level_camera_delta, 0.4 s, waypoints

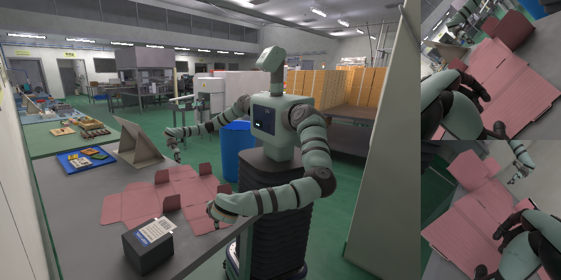R -197 514 1129, 9 97 -21, 36 -23 -90, 26, tips 13 12 91, 13 65 91, 5 37 62. L 5 514 627, -8 97 21, 37 23 -90, 20, tips 13 -17 91, 14 -61 92, 5 -37 61. Base. Camera 545, 0 31 95, 100 1 0

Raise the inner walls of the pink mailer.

R500522500506500503502t500499500i500502500m500500501 L500522500494500498509t500506499i499493499m500500502 B500500500
